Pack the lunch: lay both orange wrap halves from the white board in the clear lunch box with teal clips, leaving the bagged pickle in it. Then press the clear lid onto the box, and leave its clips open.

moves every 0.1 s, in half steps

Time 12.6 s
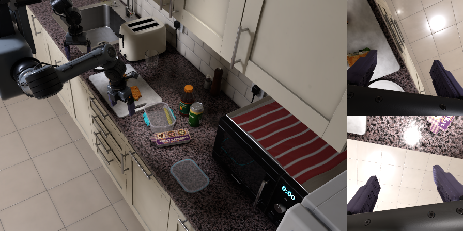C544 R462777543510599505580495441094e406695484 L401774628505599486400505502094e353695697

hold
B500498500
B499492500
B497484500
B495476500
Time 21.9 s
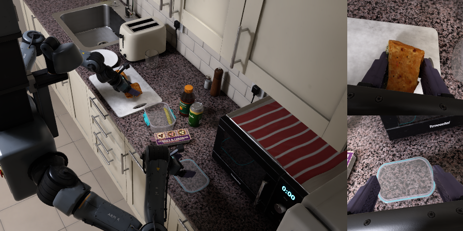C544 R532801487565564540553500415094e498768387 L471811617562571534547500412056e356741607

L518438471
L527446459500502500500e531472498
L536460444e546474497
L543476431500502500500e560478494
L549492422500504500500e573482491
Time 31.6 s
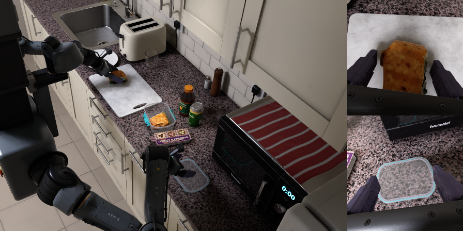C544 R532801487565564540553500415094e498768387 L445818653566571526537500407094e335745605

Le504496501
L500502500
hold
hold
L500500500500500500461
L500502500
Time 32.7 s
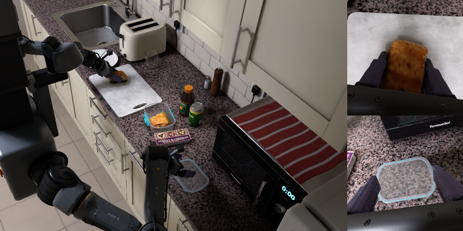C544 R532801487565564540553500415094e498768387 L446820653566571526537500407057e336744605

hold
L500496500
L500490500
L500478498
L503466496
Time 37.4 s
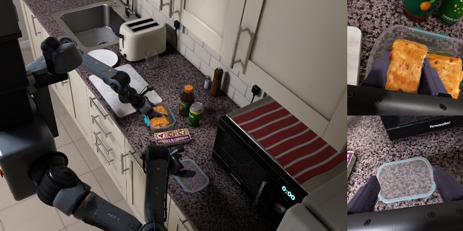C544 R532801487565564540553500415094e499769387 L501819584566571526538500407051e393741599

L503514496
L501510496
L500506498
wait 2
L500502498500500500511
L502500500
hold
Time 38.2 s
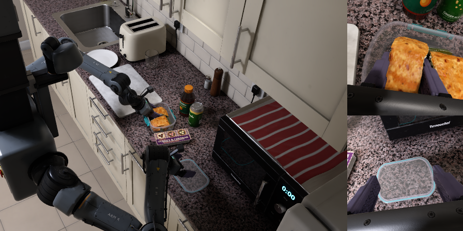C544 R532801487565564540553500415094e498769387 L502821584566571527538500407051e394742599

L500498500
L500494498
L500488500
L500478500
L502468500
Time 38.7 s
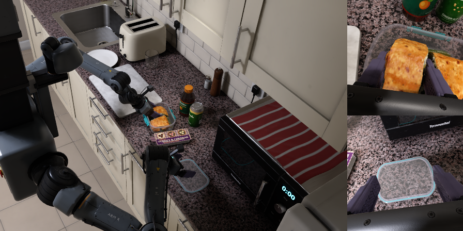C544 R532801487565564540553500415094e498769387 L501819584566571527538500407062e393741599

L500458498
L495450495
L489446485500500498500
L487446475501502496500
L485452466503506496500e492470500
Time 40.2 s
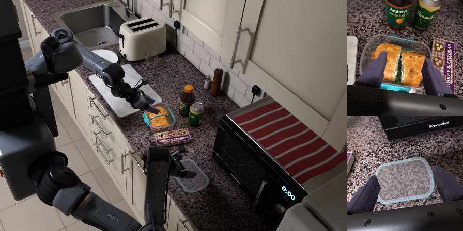C544 R533801486565564541553500415094e498768386 L498798570570567526535500406062e392731599

R522508484 L526506442500494498500
R527512479502498500460 L534506425500492498500
R531514478502498500460 L538506416498488498460
R533514476502500500460 L539506412498488498462e595494426
R532514476502500500460 L539506412500490498500
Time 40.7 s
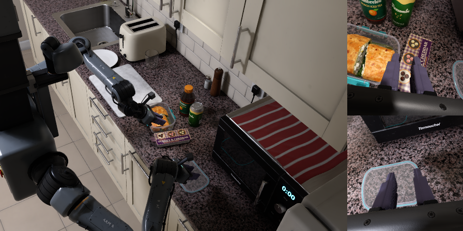C544 R542805480565564542553502415024e493767376 L507800548569565532543498410022e414731584

R532514476502498500469 L538506414500490498500
R531514478 L539508412498488498500
R531514478 L538510414498488498500e570500400
R531514478502498502500 L535512419500490498500
R529516479 L532516435500492498500
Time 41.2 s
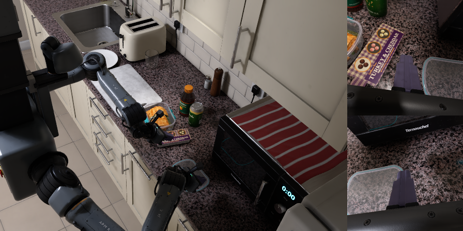C544 R550809473563564543554503416000e489765369 L517803525566564538552497415000e433732558

R526520483 L529524449500494500500
R518526491 L523534470500496500500
R513526497 L517542485
R507530504 L515548497
R505532505 L516548503
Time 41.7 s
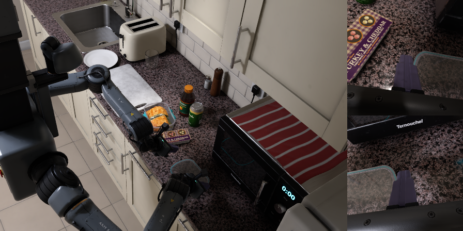C544 R554815472563564544555503416000e488766368 L523812519565564540554497416000e438740547

R505530505 L514544501
R504524503 L510538500
R502518502 L506528501
R502512502 L504516501
L502508500
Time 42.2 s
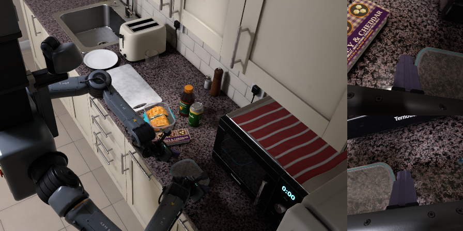C544 R555822473563564544554503416000e488769369 L525821519565564540554497416000e439745545

hold
hold
hold
R498502502 L502502498
R497506504 L503504495
R495508505 L501508494500498500500
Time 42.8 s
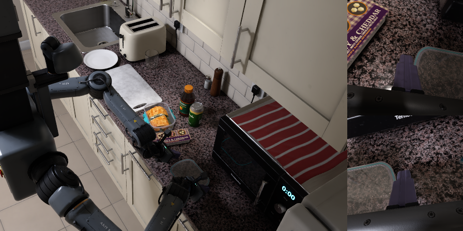C544 R555822473563564544555503416000e488769369 L526822518565564540554497416000e439745545

R497510504 L501510496
R500510502 L500510498
R500510500 L500510500
R500508500 L500510500
R500508498 L500508500
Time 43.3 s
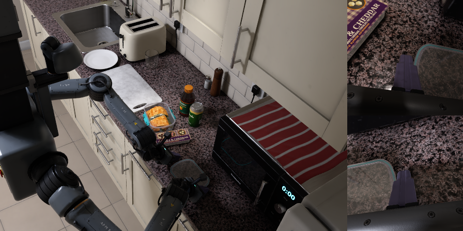C544 R555825474563564544555503416000e488770370 L526825518565564540555497416000e439747543

R500506500 L500506500
R500506500 L500506500
R500500500 L500500500
hold
hold
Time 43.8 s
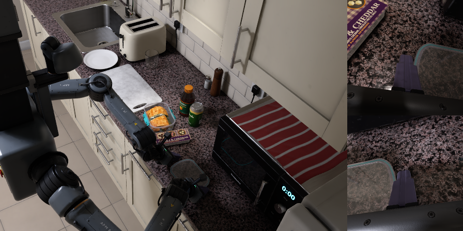C544 R555825474563564544555503416000e488770370 L526825518565564540555497416000e439748543

hold
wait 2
R497500505 L502500498
R494500509 L506498493
R494500509 L506498491
R496500507 L504500491
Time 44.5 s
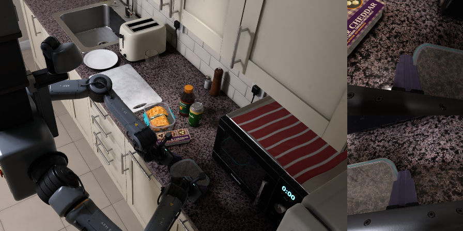C544 R554825475563564544554503416000e488771370 L527825517565564540555497417000e439748542

R496500507 L504500493
R494498507 L504500493
R494496507 L504496493
R494492507 L503492495
R491484512 L500482498
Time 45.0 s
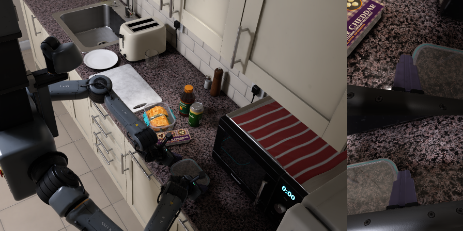C544 R553824476564564542554502416000e489771371 L527824517564564541555498417000e440748541

R490474518 L497474504
R486464530 L493466515
R480456539 L489456524
R476450548 L485448534
R472448556 L481448541
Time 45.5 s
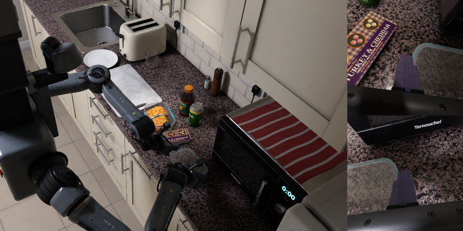C544 R550813483564564542554502416000e492771376 L523813524564564541555498417000e437741549

R469452561 L480450549498504498500
R466456564504500503500 L477456552
R461468570502504502500 L475468560496506499500
R456480575502506500500 L474480566496510499500
R450490582502508500500 L472490576498512500500e440480584
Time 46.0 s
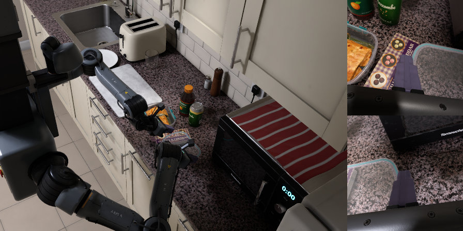C544 R541804501566564540550502413000e499775396 L517804543566564538551498414000e428734568

R448496583502510502500e521502617 L470494577498512500500e430480580
R451498580502508502500e520476610 L473496572496512497500
R452496574502508500500e526436599 L476498565496512497500
R452498572502508500500e526392599 L477500563498512500500
R452498574502508502500e515372607 L476498565498514500500
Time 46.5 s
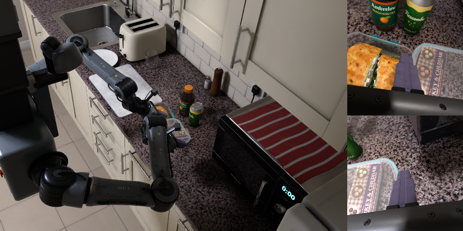C544 R530804520569564534542502409000e506762425 L509804564569564532543498410000e410730587

R452498576502510502500e489376620 L476496568496514497500
R449498579502510502500e472392625 L473498572496514497500
R451498580502510500500e456420622 L471500572496512499500
R453498578502510500500e447444608 L472500568498512500500
R459500571e449458589 L477498561498510498500
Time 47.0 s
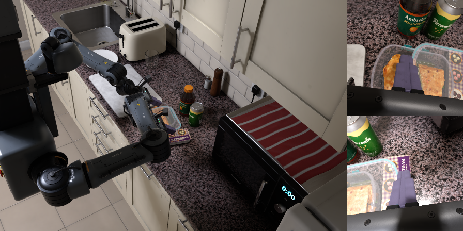C544 R518804540572564527533502406000e499737457 L502804586572564525534498406000e390731599

R467502561504504501500e453466568 L482502549
R476502546e464476548 L487502534498504500500
R485500532e475482530 L492504519498504500500
R492500521e484484517 L498500508
R493500513e492494511
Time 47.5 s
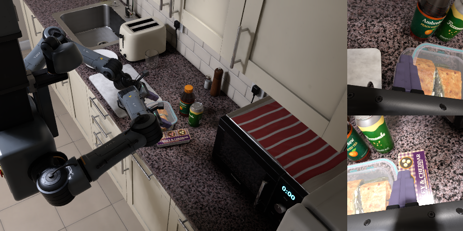C544 R515805548573564526531503405000e490731469 L499805594573564524533498405000e382732603

hold
L502500492
hold
R494500507 L501500494
R494504511e494498507 L500504498
R490508516e487492514 L497508504
R487512522e481492521 L494512509
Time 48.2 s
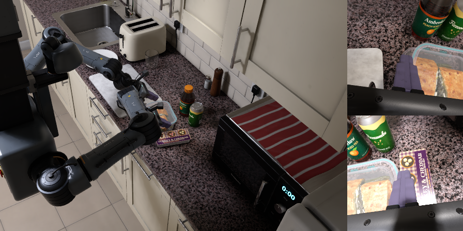C544 R514806549573564526531503405000e489730471 L498806596573564524533498405000e381732603

R487514524e481498521 L494514511
R489514522e484500517 L494514509
R490514516e485496515 L497514504
R493510513e487494512 L500512498
R496508507e492496509 L501510494
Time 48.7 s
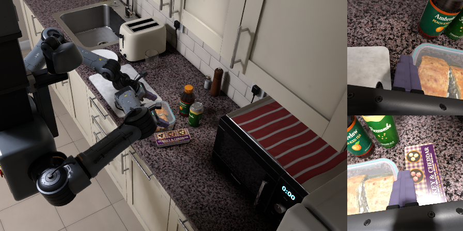C544 R512809553573564526531503405000e484729476 L497809599573564524533498405000e379734604

R499506506 L504504491
R499504506 L506502491
R500502508 L506502493
L505500495
R494500509 L501500496
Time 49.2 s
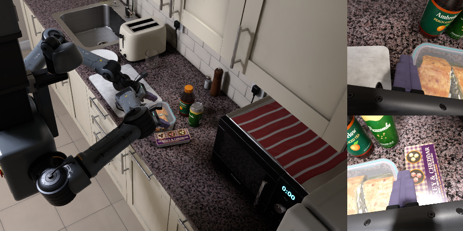C544 R513810554573564526531503405000e484729476 L497810600573564524533498405000e380735604

R492500509 L499500494
R491502504 L498500489
R494502501
R498500502 L504500489
R501500504 L506500489
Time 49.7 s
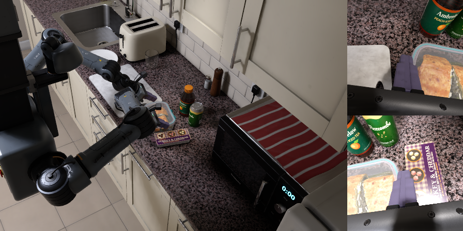C544 R512810553573564526531503405000e484729476 L497811599573564524533498405000e379735604

R501502506 L507500493
R498502508 L505500495
R494502509 L501500496
L499500494
hold
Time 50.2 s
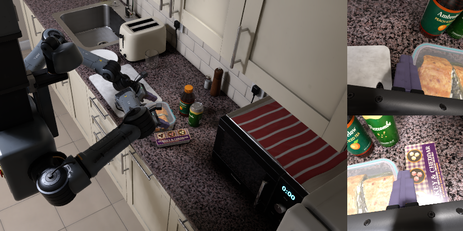C544 R513811554573564526531503405000e484730476 L497811600573564524533498405000e379735604

R495502503 L502500490
hold
hold
hold
R498500502 L501500494
R498498498 L500498498
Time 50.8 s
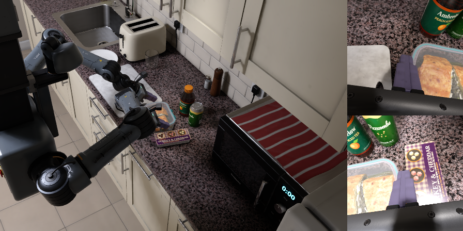C544 R513811554573564526531503405000e484730476 L497811600573564524533498405000e379735604

R501494496 L500494502
R501492494 L499490506
R500488498 L500488502
R499486506 L501486494
R495490515 L505490485
